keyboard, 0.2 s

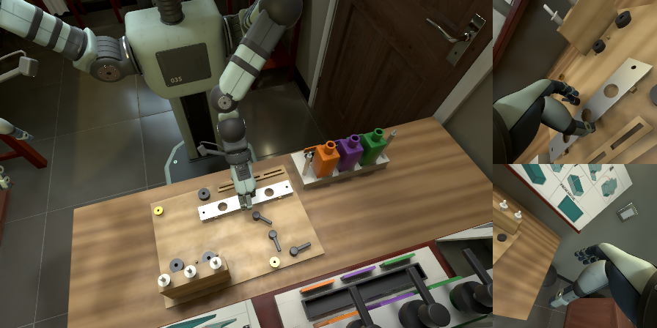R -419 398 269, 1 100 0, -1 0 -100, 81, tips 13 -10 103, 18 89 104, 3 90 105, -11 90 102. L -35 696 340, 0 100 1, -31 -1 95, 57, tips 13 -4 105, 20 -74 106, 6 -74 105, -8 -34 55. Base. Camera 1536, -3 84 54, 100 3 0

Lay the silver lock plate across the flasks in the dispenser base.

L> f4
